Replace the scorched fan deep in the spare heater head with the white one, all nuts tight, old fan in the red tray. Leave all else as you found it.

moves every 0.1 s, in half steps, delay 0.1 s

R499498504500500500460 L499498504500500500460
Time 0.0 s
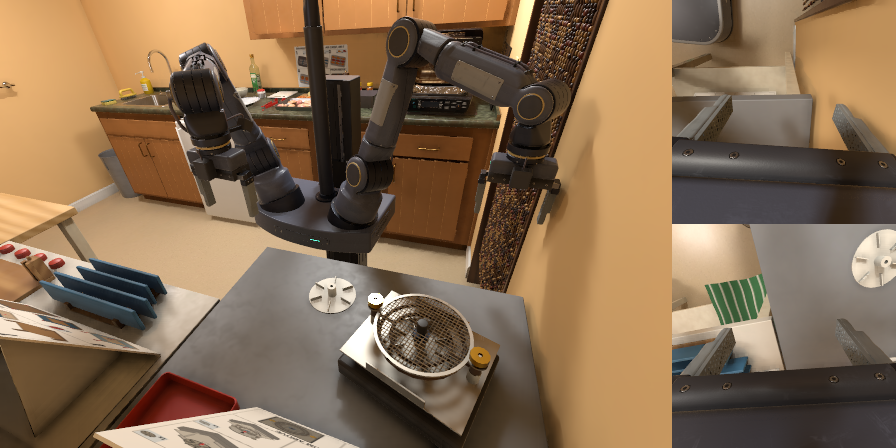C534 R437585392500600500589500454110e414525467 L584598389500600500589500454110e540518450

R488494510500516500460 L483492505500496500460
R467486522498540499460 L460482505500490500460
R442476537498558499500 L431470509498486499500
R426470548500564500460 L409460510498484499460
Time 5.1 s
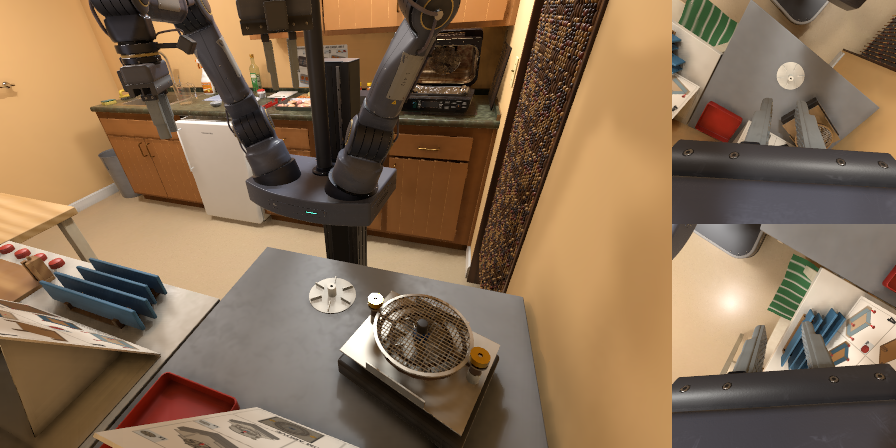C534 R409548409500600499517499402038e407493487 L474528398500600500598500518024e541499425

hold
B500502505
B501506515
B502512528
B503517540
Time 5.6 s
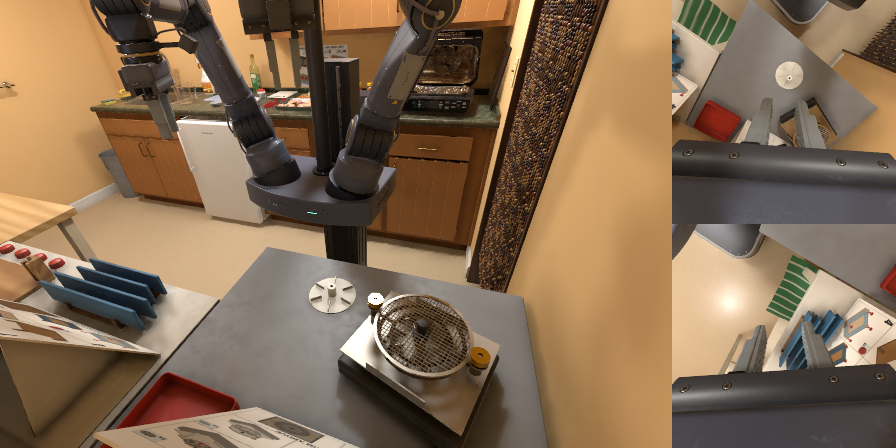C534 R411548407500600499519499402038e408493486 L476528398501600500598499519024e543499426

B503522550
B504526560
B504529569
B504531574
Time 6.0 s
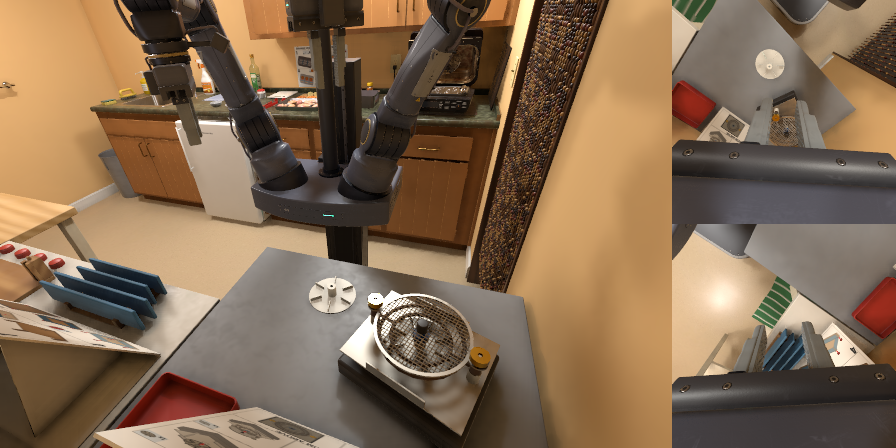C534 R432548393501600499533499406038e417493470 L497528393501600500594499533024e559499430

B504533579
B504534579
B503533579
B503533577
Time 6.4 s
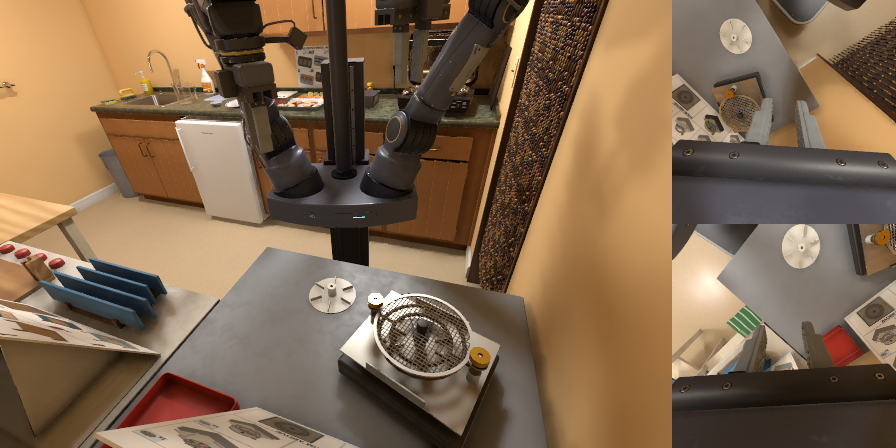C534 R467548378500600500553499415038e435493450 L531528392500600500585500553024e583499443

L499498504 B504530571
B504527564
B503522553
B503518542
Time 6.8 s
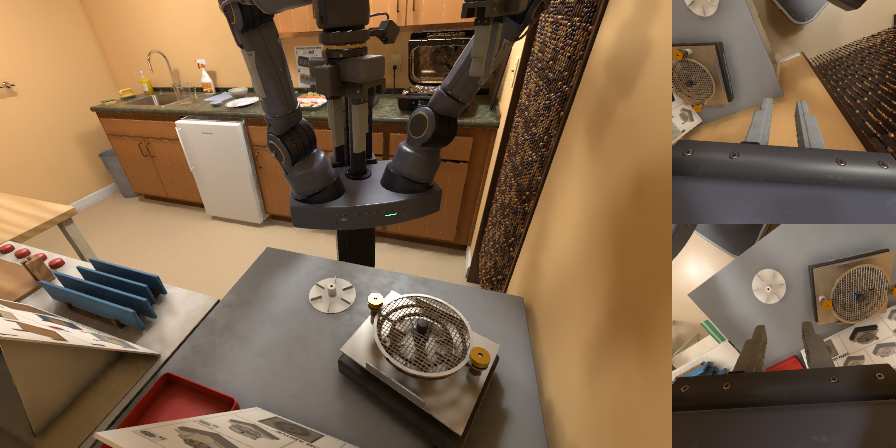C534 R503548372500600500570500428038e457493435 L563528399500600500572500570024e603499459

B502513531
B501508518
hold
hold
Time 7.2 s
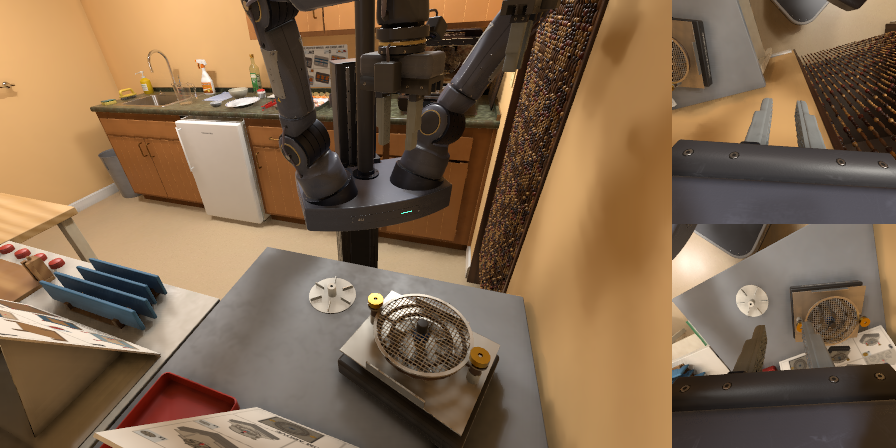C534 R520548371500600500576500435038e467493430 L576528404500600500565500576024e610499467

hold
hold
hold
E495501
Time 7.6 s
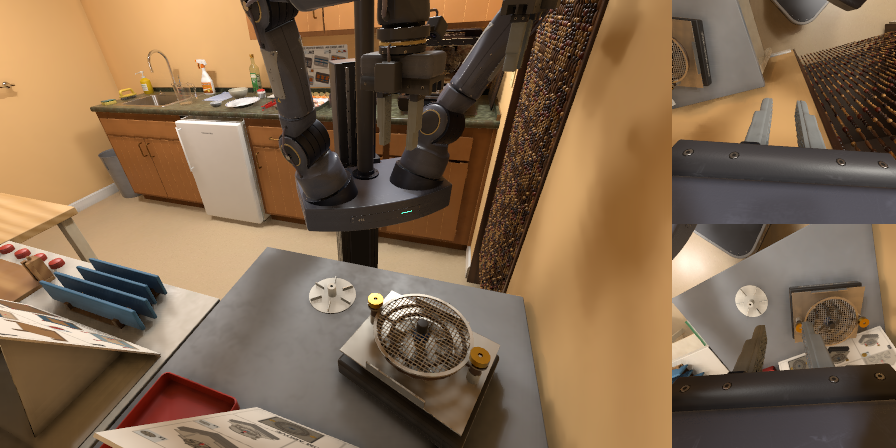C534 R520548371501600500576499435038e467493430 L576528404500600500565500576024e610499467

E477503
E448506
E414510
E384513
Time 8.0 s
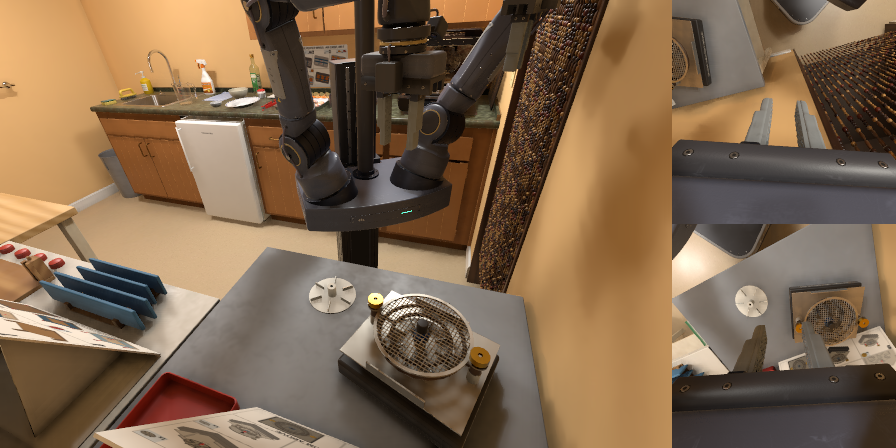C534 R520548371501600500576499435038e467493430 L576528404500600500565500576024e610499467

E362516
E351517
E354517
E370515
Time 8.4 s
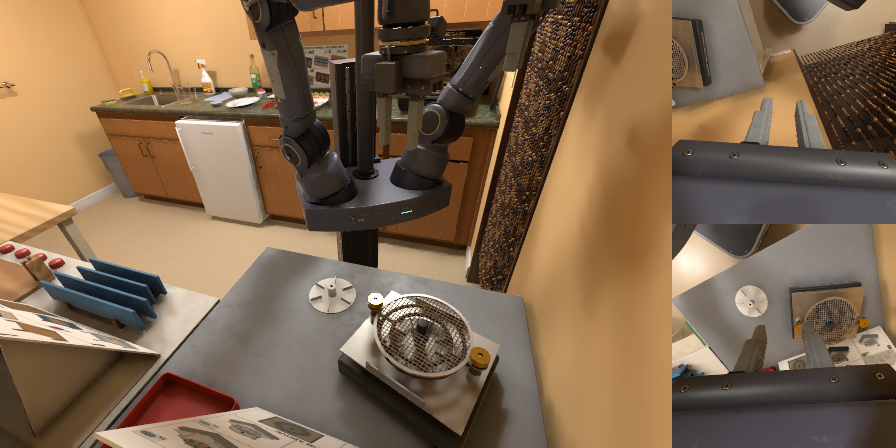C534 R520548371501600500576499435038e467493430 L576528404500600500565500576024e610499467

E395512
E429508
hold
hold
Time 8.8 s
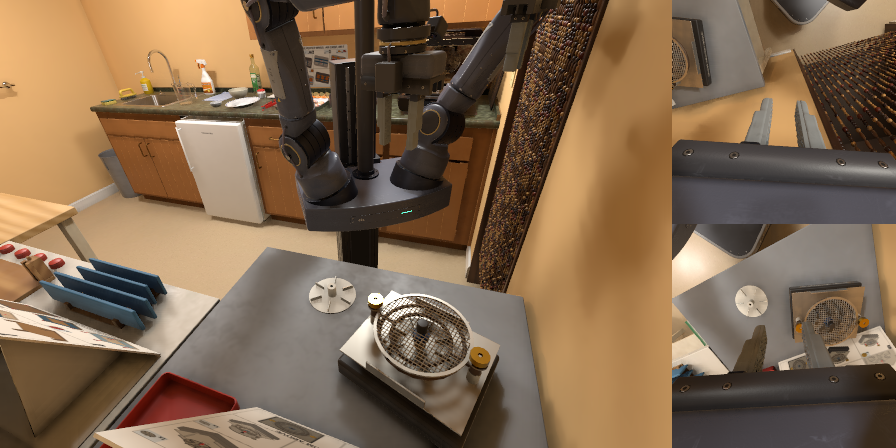C534 R520548371501600500576499435038e467493430 L576528404500600500565500576024e610499467

hold
hold
hold
hold
R498502500500504500500
